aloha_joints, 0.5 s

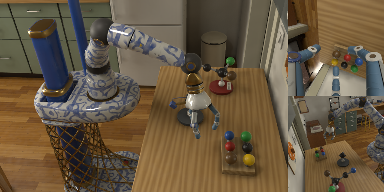R joints -115 -39 -126 91 -51 55 -66, 542 -302 191, 20 -26 -94, 35 92 -18, 70, tips 0 -49 147, 35 20 147, -35 20 147. Torso joints 537. Base. Camera 531 -1167 1001, -18 78 -60, 98 17 -7
[-2.006, -0.682, -2.202, 1.590, -0.888, 0.966, -1.153, 0.49, 0.000, -0.049, 0.147, 0.035, 0.020, 0.147, -0.035, 0.020, 0.147, 0.537, 0.000, 0.000, 0.000]

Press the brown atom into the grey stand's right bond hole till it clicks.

[-2.126, -0.894, -2.225, 1.518, -1.275, 0.788, -0.776, 0.40, 0.000, -0.036, 0.146, 0.029, 0.017, 0.146, -0.029, 0.017, 0.146, 0.538, 0.000, 0.000, 0.000]
